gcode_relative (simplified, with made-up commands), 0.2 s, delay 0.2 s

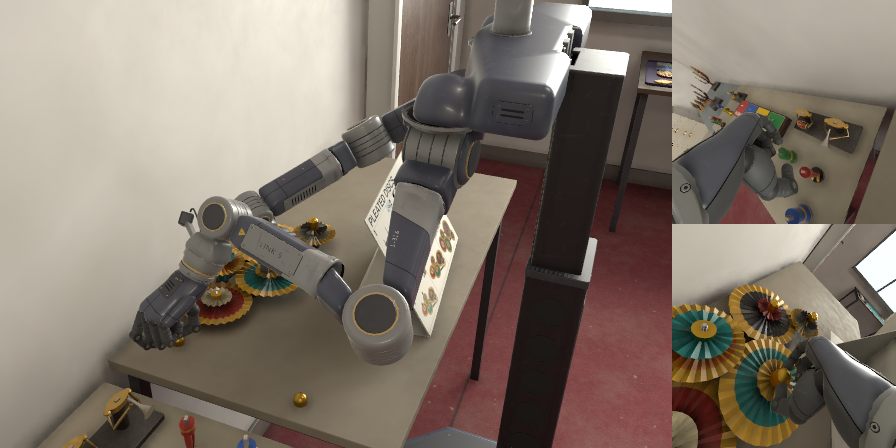R 500 31 863, -1 0 -100, 9 -100 0, 12, tips 17 28 106, 18 65 107, 7 45 63, -10 43 56, -22 42 51. L 443 482 1003, -1 0 -100, -54 -84 1, 19, tips 16 -23 107, 17 -71 108, 6 -43 74, -10 -40 66, -21 -39 59. Base. Camera -148 1166 1735, 34 -79 -50, -92 -40 0

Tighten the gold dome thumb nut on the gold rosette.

T1 G91 G1 X1.0 Y-0.9 Z-0.2 A-0.1 B0.0 C21.2 S18.9
T1 M100 (thumb) -0.6 -3.3 1.0
T1 M100 (index) -1.3 3.2 -0.7
T2 G91 G1 X0.2 Y-0.5 Z0.2
